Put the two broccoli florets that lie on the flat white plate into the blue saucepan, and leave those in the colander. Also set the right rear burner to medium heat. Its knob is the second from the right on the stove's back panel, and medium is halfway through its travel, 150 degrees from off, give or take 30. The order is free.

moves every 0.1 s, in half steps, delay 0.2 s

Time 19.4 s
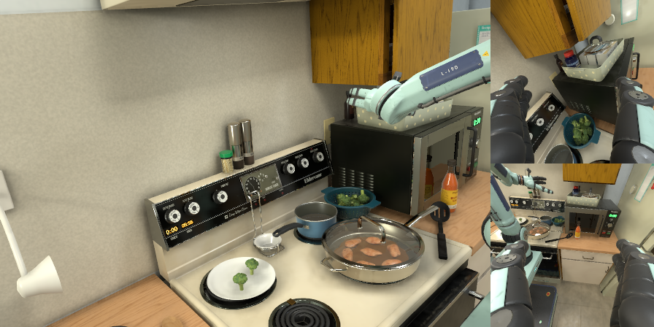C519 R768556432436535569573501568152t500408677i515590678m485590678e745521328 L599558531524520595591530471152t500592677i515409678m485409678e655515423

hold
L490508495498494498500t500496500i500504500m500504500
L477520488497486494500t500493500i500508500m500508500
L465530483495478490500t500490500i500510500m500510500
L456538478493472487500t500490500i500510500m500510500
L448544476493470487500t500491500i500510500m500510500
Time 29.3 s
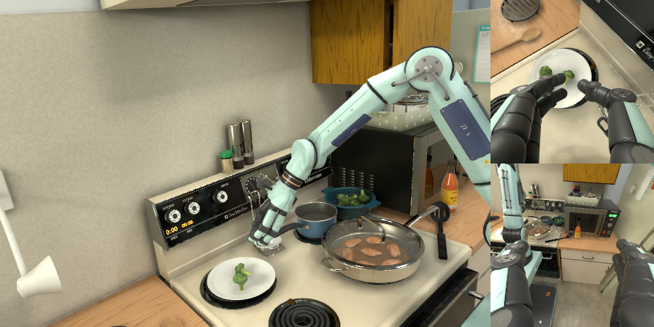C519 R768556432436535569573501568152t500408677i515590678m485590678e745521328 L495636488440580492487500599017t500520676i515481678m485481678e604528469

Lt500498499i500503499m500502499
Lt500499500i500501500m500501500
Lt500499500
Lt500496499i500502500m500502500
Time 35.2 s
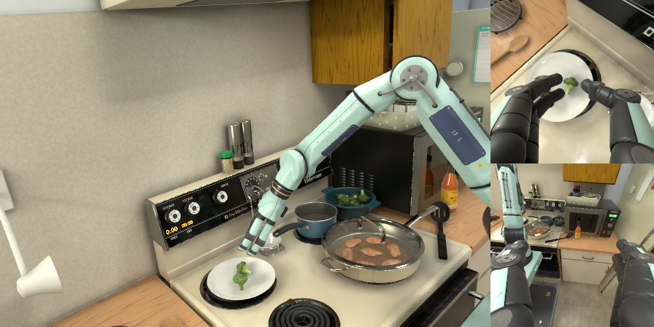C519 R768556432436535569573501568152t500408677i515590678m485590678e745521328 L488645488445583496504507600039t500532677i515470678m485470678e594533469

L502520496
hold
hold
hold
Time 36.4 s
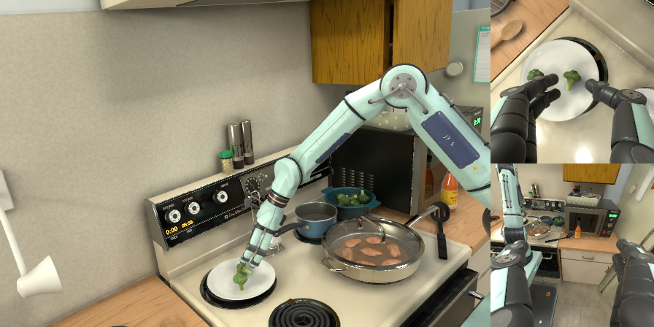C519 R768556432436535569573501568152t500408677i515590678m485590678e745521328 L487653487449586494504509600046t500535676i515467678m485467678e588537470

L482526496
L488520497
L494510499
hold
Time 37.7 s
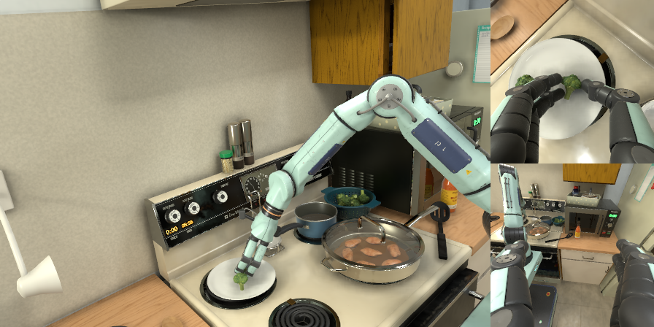C519 R768556432436535569573501568152t500408677i515590678m485590678e745521328 L484659486449586494504509599031t500527678i515473679m485475679e583541471

Lt500493498i500507499m500503499
Lt500494499m500504500
hold
hold
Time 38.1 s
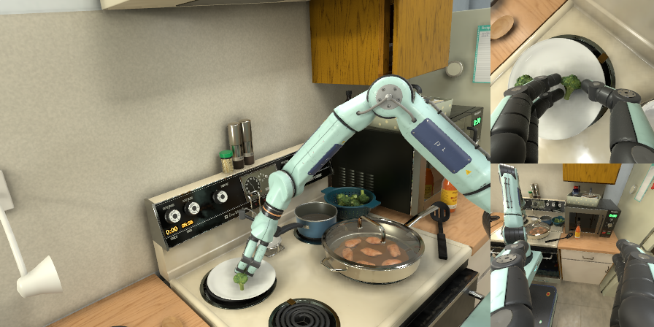C519 R768556432436535569573501568152t500408677i515590678m485590678e745521328 L483659486449586494504509599031t500526677i515472678m485474678e583542471

hold
L500498502
L500494502
L500490500
L502488500
L500484500t500498499i500503499
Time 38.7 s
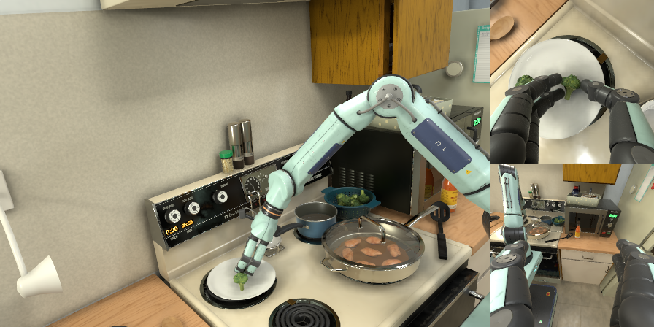C519 R768556432436535569573501568152t500408677i515590678m485590678e745521328 L483659486449586494504509600027t500525676i515474678m485476678e584541471

L500482500t500499500
L500478498t500499500m500501500
L500478500
L500486500t500500501i500501501m500502500
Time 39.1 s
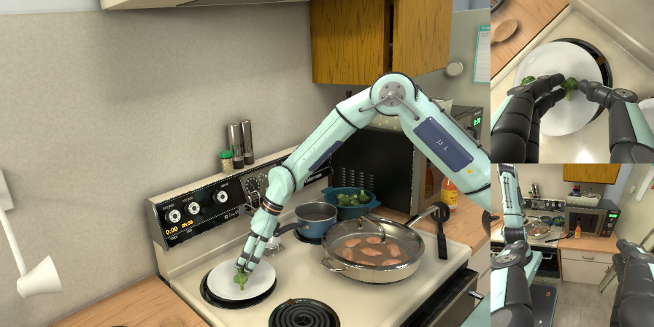C519 R768556432436535569573501568152t500408677i515590678m485590678e745521328 L484655486449586494504509600022t500522676i515478677m485477678e585539470

Lt500498501i500503501m500504500
hold
L500500500t500499500i500500501m500499500
L502496498500500502500i500499500m500499500
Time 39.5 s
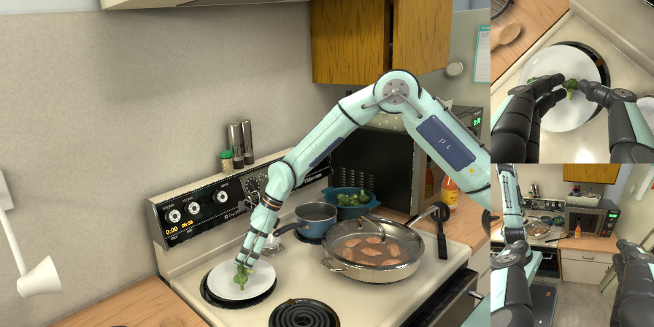C519 R768556432436535569573501568152t500408677i515590678m485590678e745521328 L484653486449586494504509600019t500521676i515479678m485480678e586538469

L504488494499504508500t500506500i500494500m500494501
L507480491499506514500t500514501i500488500m500487501
L511476487501508516500t500517500i500485500m500484500
L511476483503510516500
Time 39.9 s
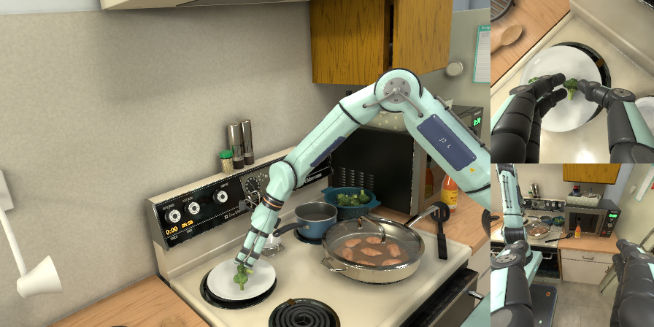C519 R768556432436535569573501568152t500408677i515590678m485590678e745521328 L484651486446584495505510599024t500523676i515477678m485477678e589536470

L512476481505512514500
L510480481505514510500
L507486483503510506500
L503492486502506502500
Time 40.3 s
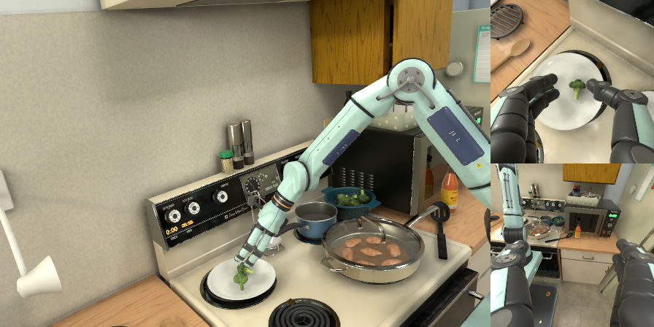C519 R768556432436535569573501568152t500408677i515590678m485590678e745521328 L486646482437577502512508599052t500538676i515464678m485464678e596532469

L501494490502506500500
L501492488504504502500
L503492488504504502500
L504496494502506500500
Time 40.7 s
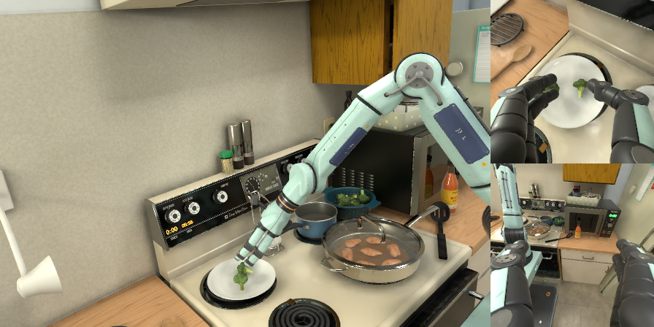C519 R768556432436535569573501568152t500408677i515590678m485590678e745521328 L487644479435576506517507598053t500538676i515463678m485463678e597530465

L501496490502506500500
L501498488502506498500
L503498486502506494500
L503496486502508494500
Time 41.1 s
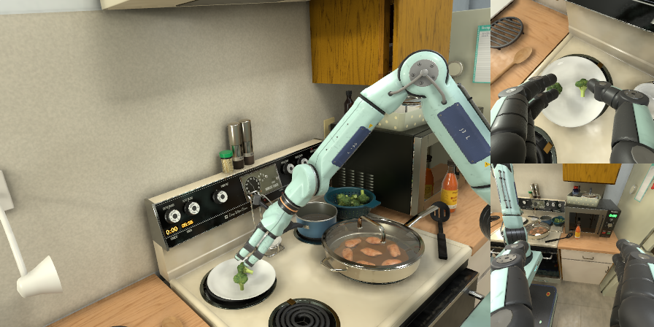C519 R768556432436535569573501568152t500408677i515590678m485590678e745521328 L487642477434575510521505598053t500538676i515463678m485463678e597529463

L503496484502508494500
L504496478503508492500
L502498474503510490500
L502500472501512490500
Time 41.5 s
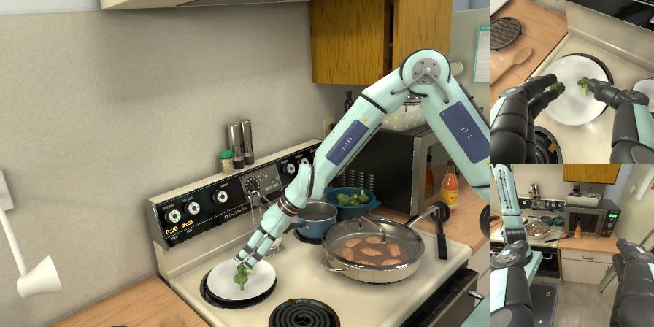C519 R768556432436535569573501568152t500408677i515590678m485590678e745521328 L488642475437576514526503597053t500538676i515463678m485463678e597529462

L503502468499510486500
L501502468497510484500e485510507
L499504470495508484500e483514511
L498506476493506485500e483512507
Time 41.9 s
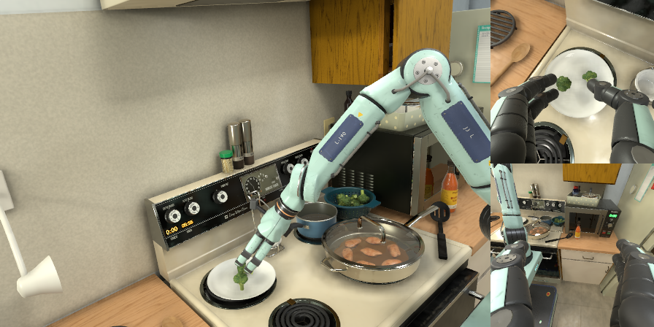C519 R768556432436535569573501568152t500408677i515590678m485590678e745521328 L488642468445582519533500594053t500538676i515463678m485463678e595530462

L500504482495504492500e488508503
hold
hold
hold
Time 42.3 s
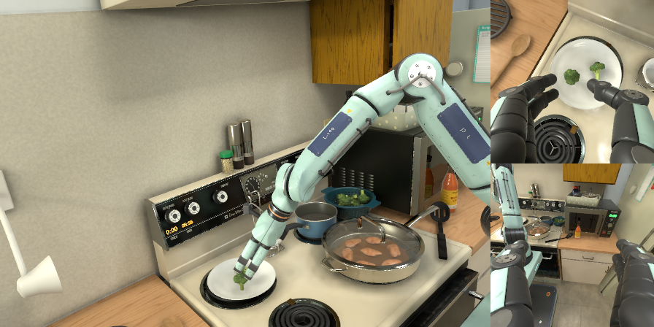C519 R768556432436535569573501568152t500408677i515590678m485590678e745521328 L489643464453586519537500593053t500538676i515463678m485463678e593531463

hold
L492520505
L483538511e470524518
L477550512e464534527
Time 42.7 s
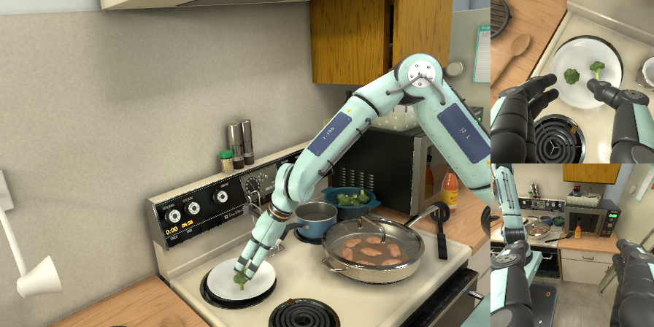C519 R768556432436535569573501568152t500408677i515590678m485590678e745521328 L488644464453586518537500593053t500538676i515463678m485463678e592532463

L477548512e465538529
L481538508e472532524
L486526505e481522516
L492514501
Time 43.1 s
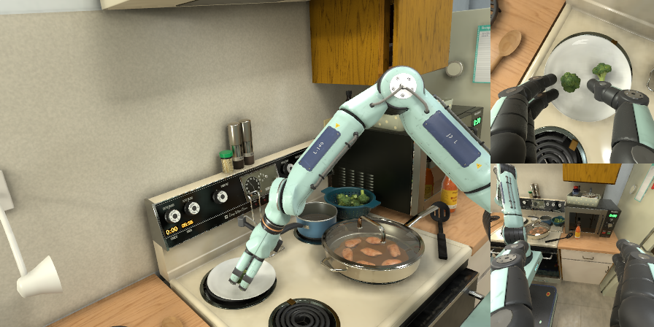C519 R768556432436535569573501568152t500408677i515590678m485590678e745521328 L483654467454587518537500593053t500538676i515463678m485463678e584540469

hold
L500498500
Lt500499500i500502500m500501500
Lt500495500i500506500m500505500
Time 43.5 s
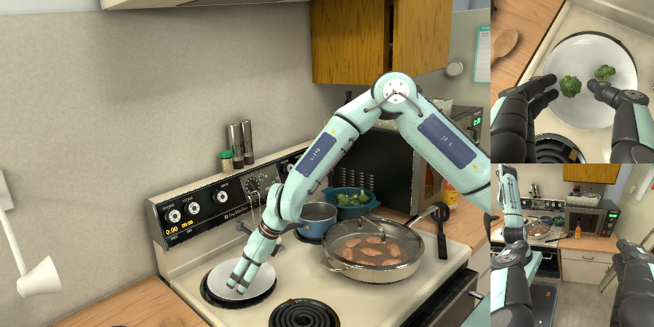C519 R768556432436535569573501568152t500408677i515590678m485590678e745521328 L482656467453586518537500593053t500538676i515463678m485463678e583541470

Lt500492500i500509500m500508500
Lt500489500i500511500m500511500
Lt500489500i500511500m500511500
Lt500489500i500511500m500511500
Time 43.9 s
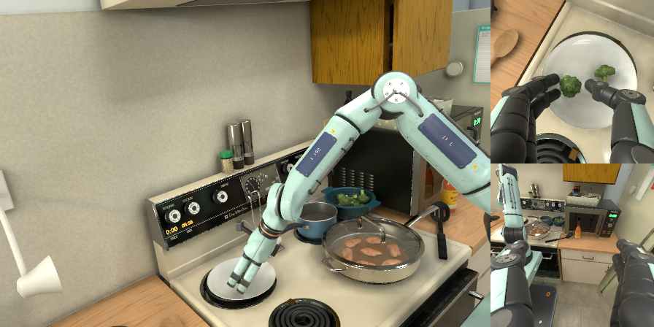C519 R768556432436535569573501568152t500408677i515590678m485590678e745521328 L482656467453586518537500593037t500531676i515471678m485470678e583541470

Lt500500499i500502499m500499500
Lt500498498i500505497m500498499
Lm500498499
Lt500494498i500506498m500502499
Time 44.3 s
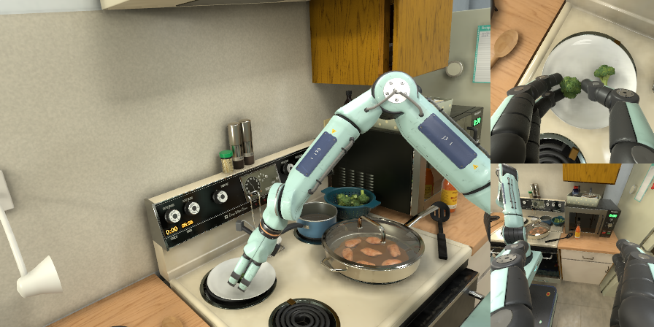C519 R768556432436535569573501568152t500408677i515590678m485590678e745521328 L482656467453586518537500593031t500528677i515474679m485476678e583541470

Lt500494499
hold
Li500507499
L500496500
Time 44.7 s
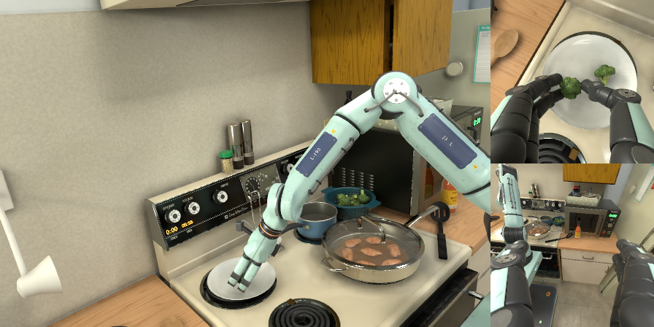C519 R768556432436535569573501568152t500408677i515590678m485590678e745521328 L482656467453586518537500593029t500527676i515473678m485477677e583541470

L502480502
L504460504e523488510
L507436509
L513420515500500498500
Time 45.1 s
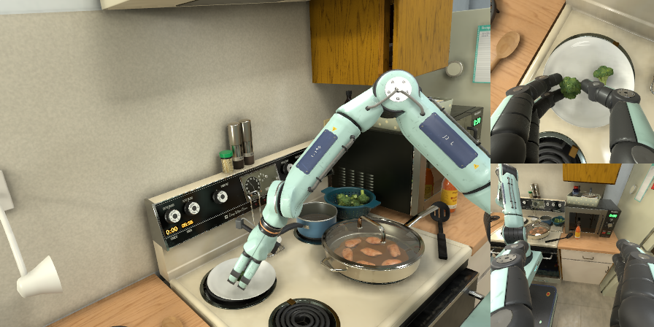C519 R768556432436535569573501568152t500408677i515590678m485590678e745521328 L483652467453586518537500593029t500526676i515473679m485477677e586540471

L524410526500502498500
L537410539500506498500
L554426555498508498500
L565446566498510498500
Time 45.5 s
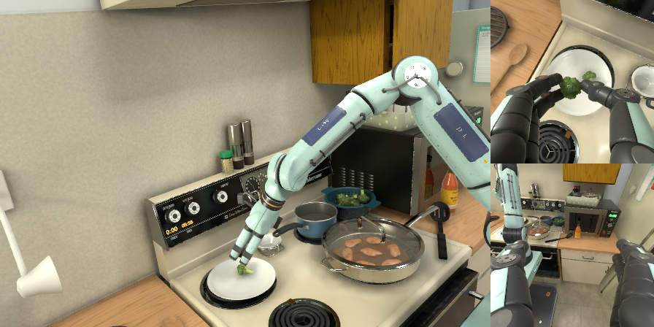C519 R768556432436535569574501568152t500408677i515590678m485590678e745521328 L488633473454587520539500592029t500526676i515473679m485477677e598531468

L572468574498512498500
L576484577498514498500
L577492581500514498500
L575496583500514498500
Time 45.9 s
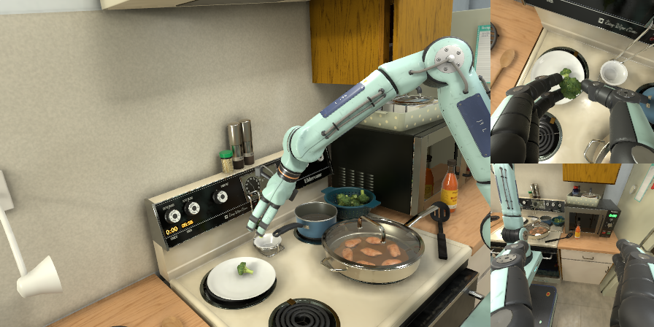C519 R768556432436535569573501568152t500408677i515590678m485590678e745521328 L503625488456587522547501588029t500526676i515473679m485477677e611523460

L573498584498514496500
L571498586498514496500
L569498588500512498500
L565500590500512498500
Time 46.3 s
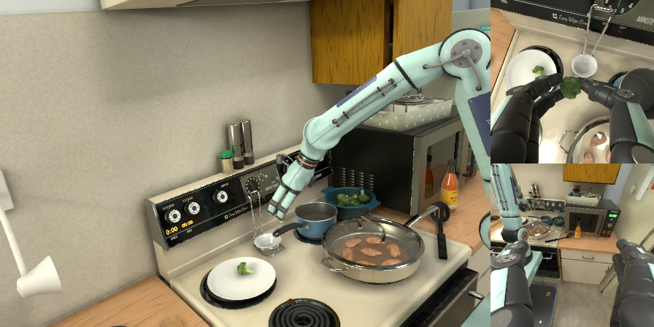C519 R768556432436535569573501568152t500408677i515590678m485590678e745521328 L519624507460588526555501583029t500526676i515473679m485477677e617519455

L563502590500514498500
L563502592500514498500
L562504594500514498500
L559508591500512496500
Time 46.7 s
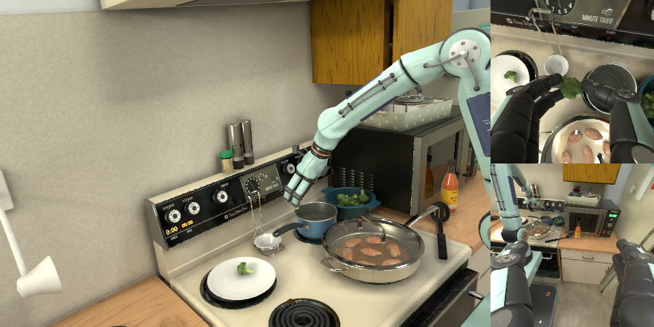C519 R768556432436535569573501568152t500408677i515590678m485590678e745521328 L533624526463588529563500578029t500526676i515473679m485477677e618519456

L550528576500510498500
L539546560500508500500
L525552536
L513542515500502498500
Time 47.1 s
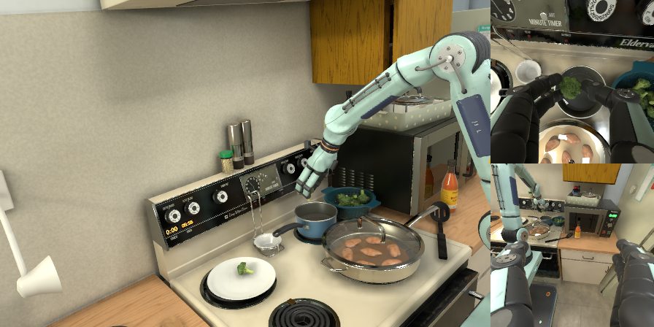C519 R768556432436535569573501568152t500408677i515590678m485590678e745521328 L544630543467589531569500572029t500526676i515473679m485477677e616522463

L506524504
L502508500
hold
hold
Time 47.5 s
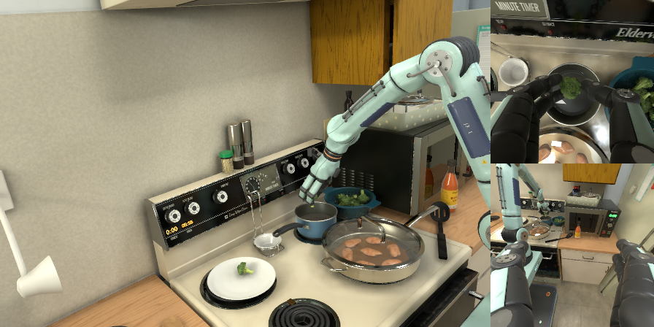C519 R768556432436535569573501568152t500408677i515590678m485590678e745521328 L546636545468589531569500572029t500526676i515473679m485477677e614524466

hold
L498516500
L498532500
L500546502
L500550502
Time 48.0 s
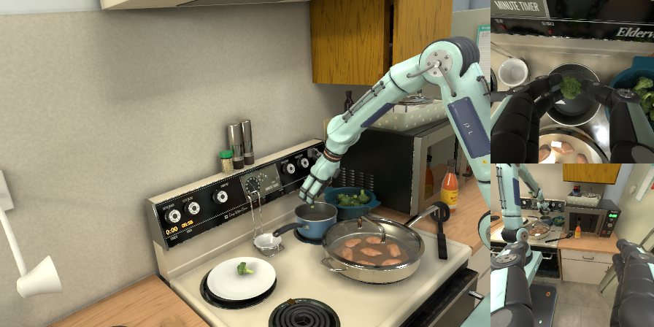C519 R768556432436535569573501568152t500408677i515590678m485590678e745521328 L546639545468589532570500572029t500526676i515473679m485477677e613524468

L500548500
L498542500
L498532500
L500524498500500502500t500497499i500506498
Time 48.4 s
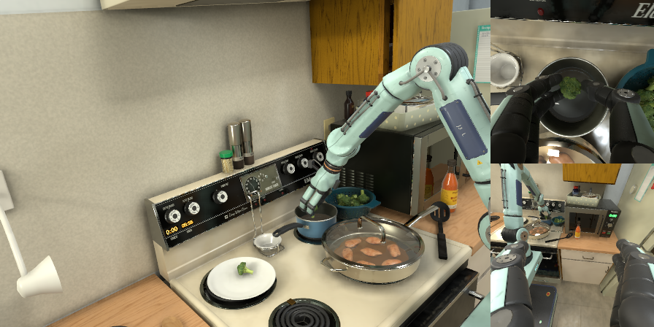C519 R768556432436535569573501568152t500408677i515590678m485590678e745521328 L546649546468589532569500572029t500526676i515473679m485477677e610528473

L502512498t500499500i500502500
Lt500501500i500499500m500499500
hold
Lt500501500i500499500m500498500
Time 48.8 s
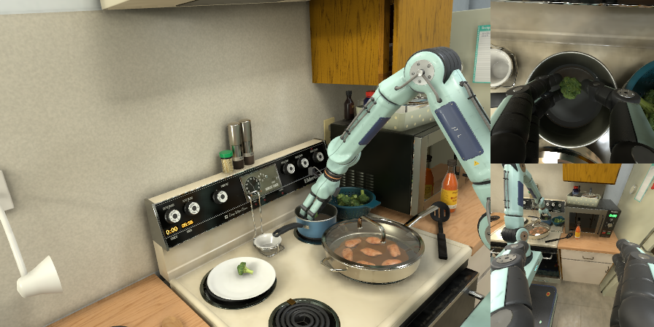C519 R768556432436535569573501568152t500408677i515590678m485590678e745521328 L546653545467589532569500572029t500527677i515473679m485477677e609529475

Lt500501500i500499500m500498500
Lt500503500i500497500m500496500
Lt500504500i500496500
Lm500496501
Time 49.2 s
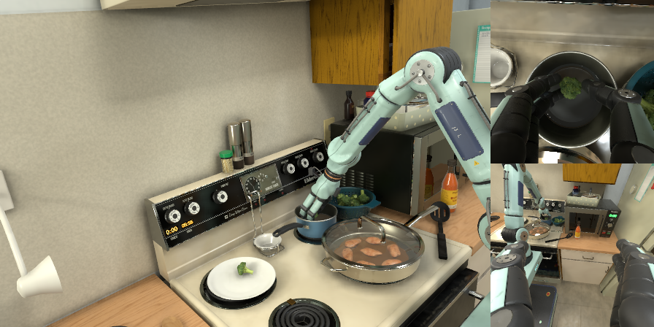C519 R768556432436535569573501568152t500408677i515590678m485590678e745521328 L546653545467589531569500572033t500528677i515471679m485475677e609529475

Li500499499m500497501
Lm500497501
hold
hold
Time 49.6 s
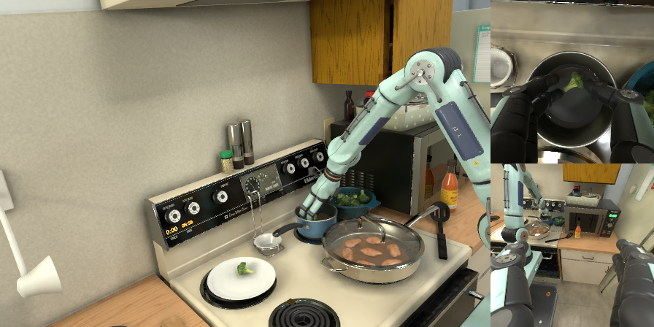C519 R768556432436535569573501568152t500408677i515590678m485590678e745521328 L546653545467589531569500572040t500532677i515468679m485471678e609529475

L500474500
L498446500
L498420498
L495410492500498500500t500502500i500499500m500498500
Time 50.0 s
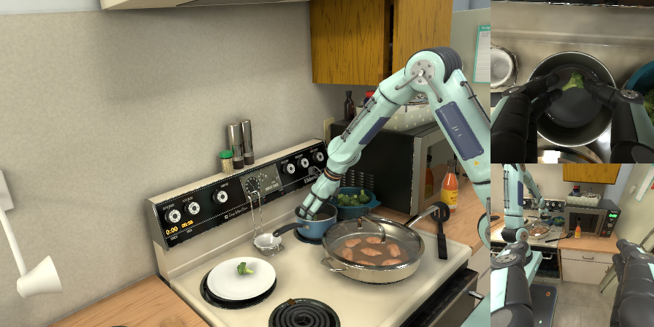C519 R768556432436535569573501568152t500408677i515590678m485590678e745521328 L545649546467589532569500572041t500532677i515469678m485470678e611527472

L474416476498494498500t500503500i500497500m500496500
L454432456498490498500t500503500
L437458440498488496500
L427482432498486496500
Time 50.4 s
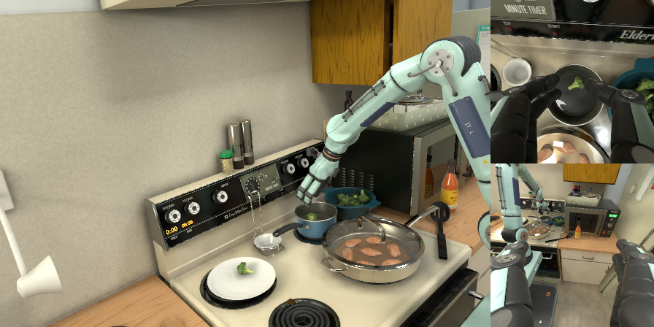C519 R768556432436535569573501568152t500408677i515590678m485590678e745521328 L542632542467589530567500574045t500534677i515467678m485467678e615522463

L424496427496484496500
L422496427496484496500
L422496425496486496500
L424498425495486494500
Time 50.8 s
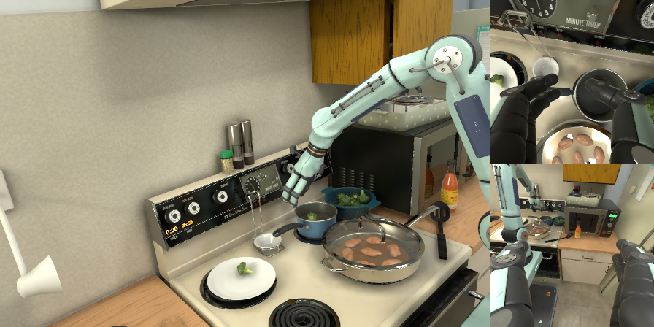C519 R768556432436535569573501568152t500408677i515590678m485590678e745521328 L526628527466591525559499581047t500535677i515466678m485466678e613523463

L424502427493484489500
L422506427493484487500e450528524
L422508427491484485500e438536521
L415512419489482483500
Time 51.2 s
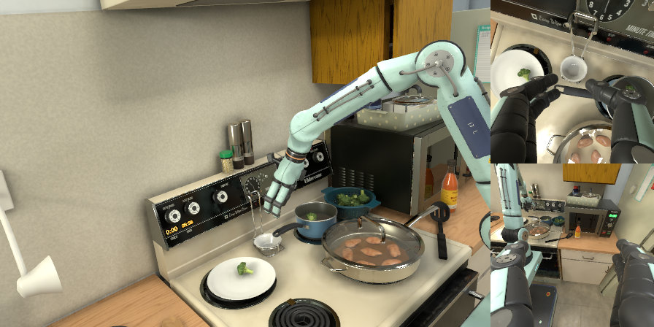C519 R768556432436535569573501568152t500408677i515590678m485590678e745521328 L510627511470594518549499587047t500535677i515466678m485466678e605527468

L414526421490484479500
L425540433492486479500
L440554445491488483500
L452562454493492485500
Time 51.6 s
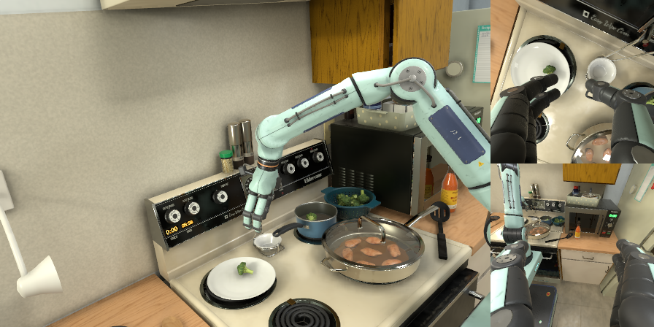C519 R768556432436535569573501568152t500408677i515590678m485590678e745521328 L493632495482598508539499592047t500535677i515466678m485466678e587540473

L465556467495494488500
L478544480497496492500
L491522491
hold
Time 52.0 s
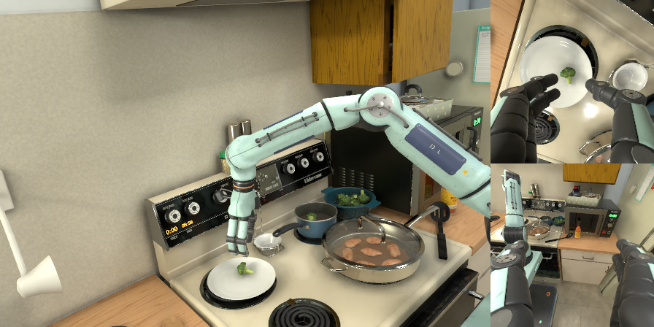C519 R768556432436535569573501568152t500408677i515590678m485590678e745521328 L484644486493600503533500594047t500535677i515466678m485466678e574553475

L500498500
L500500500
hold
hold
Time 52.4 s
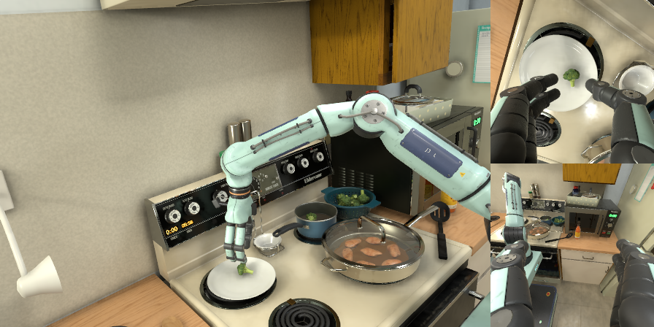C519 R768556432436535569573501568152t500408677i515590678m485590678e745521328 L483646485493600503533500594047t500535677i515466678m485466678e573553475

hold
L498520500502500498500
L496540502
L494552501502500500500
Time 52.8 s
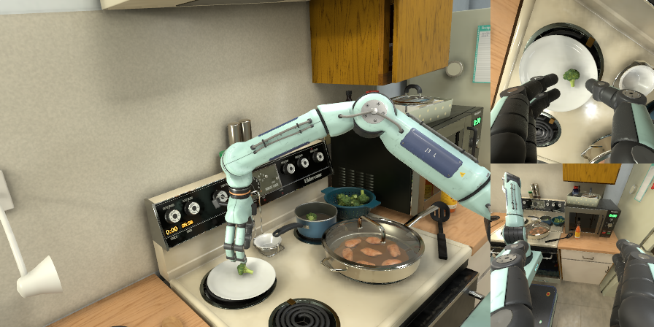C519 R768556432436535569573501568152t500408677i515590678m485590678e745521328 L483647485494600503533499594047t500535677i515466678m485466678e573554475

L496552502502500500500
L498542500
L498530500e490508497
L498516502
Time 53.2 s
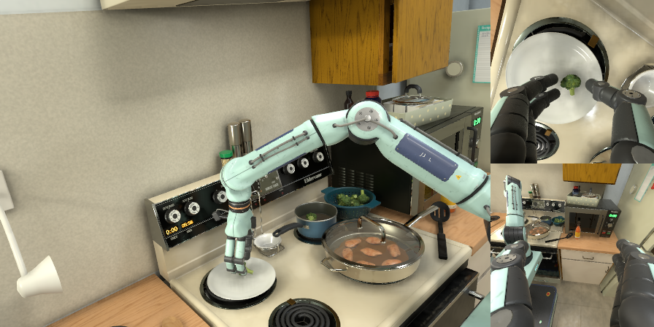C519 R768556432436535569573501568152t500408677i515590678m485590678e745521328 L482658485494600504533498594047t500535677i515466678m485466678e569558476

L500504500
hold
Lt500498500i500502500m500502500
Lt500495500i500506500m500505500
